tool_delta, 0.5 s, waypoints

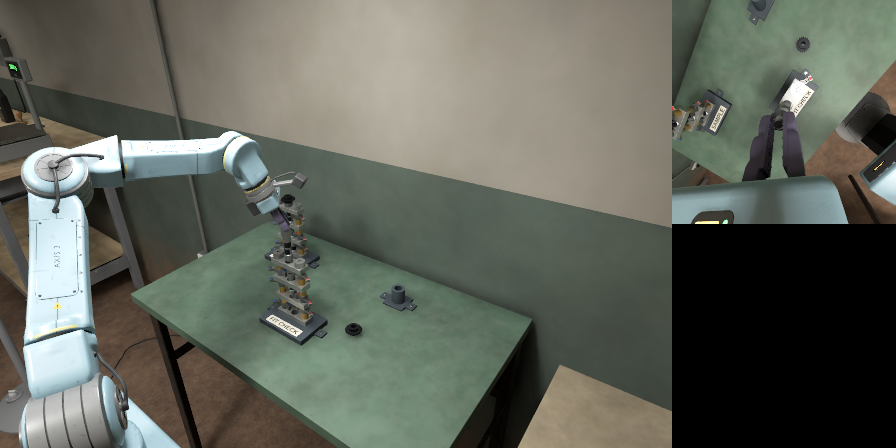R -142 482 912, 42 91 4, 9 0 -100, 11. Base. Camera 767, -2 47 88, 100 5 0

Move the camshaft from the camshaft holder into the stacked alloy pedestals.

R475500552500500500489 B500500500
